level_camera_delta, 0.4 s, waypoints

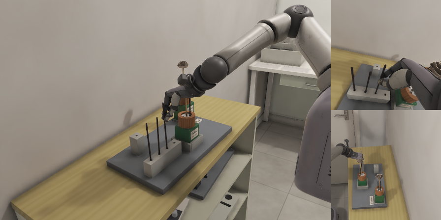R -18 366 721, -43 86 -26, -52 1 86, 0, tips 12 31 105, 14 44 106, 5 37 61, -8 34 54. Base. Camera 548, -2 43 90, 100 5 0

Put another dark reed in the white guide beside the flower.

R488436531495479502500t500504499i500500499m500500500r500500500 B500500500
